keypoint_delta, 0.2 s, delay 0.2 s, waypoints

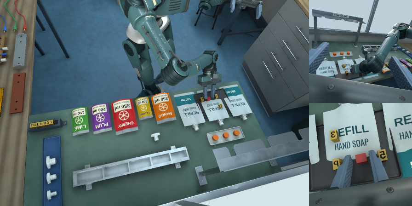R 361 840 457, 18 77 -61, -96 0 -27, 31. L 461 537 734, -24 7 -97, -97 -2 24, 110. Base. Camera 879, 7 90 43, 100 -8 0

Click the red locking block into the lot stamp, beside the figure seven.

R500505497 L500499500 B500500500
